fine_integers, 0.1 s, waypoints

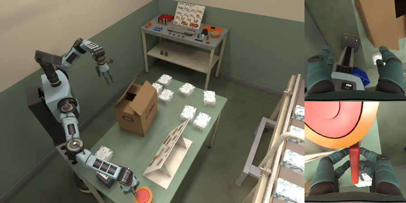R 241 -721 159, 5 14 -99, -99 -14 -7, 15, tips 19 -17 130, 19 14 131, -19 14 130, -19 -17 130. L 376 -28 441, 0 0 -100, 24 -97 0, 109, tips 19 63 131, 19 -63 132, -19 -63 131, -19 63 131. Base. Camera 214 -1213 1338, 28 64 -72, 89 -45 -6
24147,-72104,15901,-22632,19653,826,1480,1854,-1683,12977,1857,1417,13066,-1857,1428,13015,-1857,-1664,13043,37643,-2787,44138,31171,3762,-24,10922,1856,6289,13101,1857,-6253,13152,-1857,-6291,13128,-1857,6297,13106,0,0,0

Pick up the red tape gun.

24123,-72110,18176,-20207,21690,295,0,1854,1298,11250,1857,-2921,9589,-1857,-2788,9768,-1857,2723,9779,37602,-2823,44143,31161,3761,-17,10911,1856,6304,13083,1857,-6292,13139,-1857,-6353,13121,-1857,6306,13098,-12,-27,6
